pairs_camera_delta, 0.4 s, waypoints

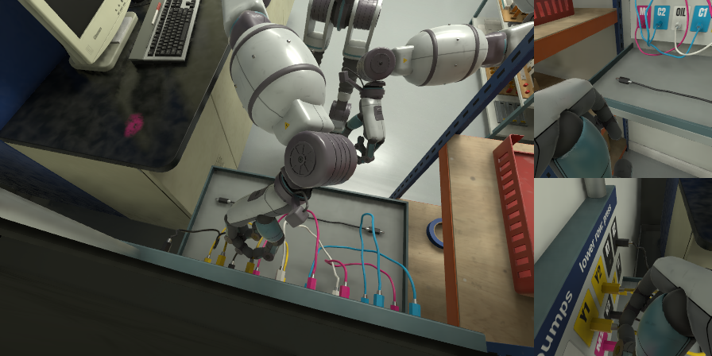R -25 155 528, 4 87 49, -90 -17 39, 0, tips 24 49 134, 28 66 136, 8 55 78. L 250 -75 803, -34 61 71, -45 -77 45, 16, tips 24 -33 133, 25 -84 135, 9 -55 92. Base. Camera 1539, -7 -46 -88

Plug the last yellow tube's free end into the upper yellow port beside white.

R: position x=-2 y=+4 z=+0 rotation rx=+0.2 ry=+0.0 rz=-0.1 thumb thumb_x=+5 thumb_y=+26 thumb_z=-18 index index_x=+6 index_y=-25 index_z=-19 middle middle_x=+0 middle_y=+0 middle_z=+0 | L: position x=+0 y=+4 z=+1 rotation rx=+0.4 ry=+0.0 rz=-0.1 grip=+1 thumb thumb_x=+0 thumb_y=+0 thumb_z=+1 index index_x=+0 index_y=-1 index_z=+0 middle middle_x=+0 middle_y=+0 middle_z=+0 | base forward=+0 left=+0 turn_left=+0.0
